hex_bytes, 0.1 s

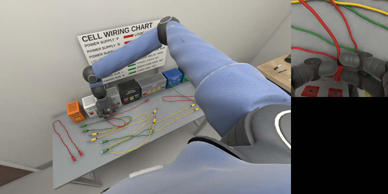R -262 778 456, 1 100 -2, -86 0 -51, 2, tips 0 -14 159, 15 9 161, -15 12 161. Base. Head -26 52. Camera 828, 0 79 62, 100 0 0

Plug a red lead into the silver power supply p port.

7B58018018057F57FFFFF800800800800800800800800800800800800800800
